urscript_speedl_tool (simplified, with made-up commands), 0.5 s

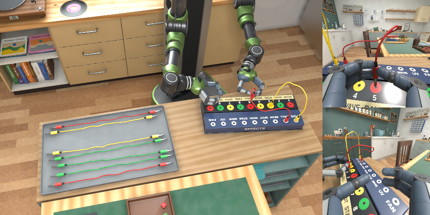R 258 1108 859, 86 16 -48, -47 -13 -87, 23, tips 0 -21 130, 12 19 130, -12 19 130. L 419 1149 902, 14 12 -98, -99 7 -13, 4, tips 0 9 126, 12 -11 131, -12 -12 131. Base. Camera 1269, 0 81 59, 100 0 0

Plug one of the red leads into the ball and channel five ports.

right: speedl(in_tool([0.001, 0.001, -0.004, 0.00, 0.00, 0.00]), a=5)
right: rq_move(208)
right: set_thumb([0.000, 0.000, 0.000])
right: set_index([0.000, 0.000, 0.000])
right: set_middle([0.000, 0.000, 0.000])
left: speedl(in_tool([-0.012, -0.001, 0.014, 0.00, 0.00, 0.00]), a=5)
left: rq_move(255)
left: set_thumb([0.000, 0.000, 0.000])
left: set_index([0.000, 0.000, 0.000])
left: set_middle([0.000, 0.000, 0.000])
set_base([0.000, 0.000, 0.000])
